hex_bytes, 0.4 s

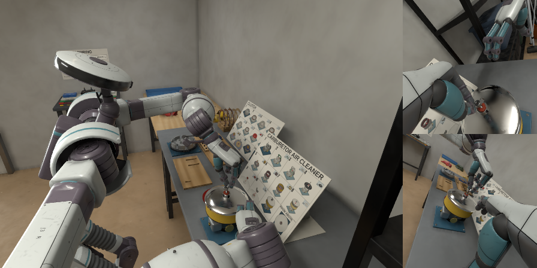R 115 593 503, 3 97 25, 13 -25 96, 119, tips 21 -39 134, 30 155 135, 6 155 137. L 96 560 750, 8 100 -5, -87 9 48, 0, tips 22 -50 153, 25 -68 155, 9 -55 78. Base. Camera 774, 0 43 90, 100 1 0

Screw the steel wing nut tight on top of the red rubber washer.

8008008008008008000008008008008008008008008008007FF7F681B800800800FFF800800800800800800800800800800800800
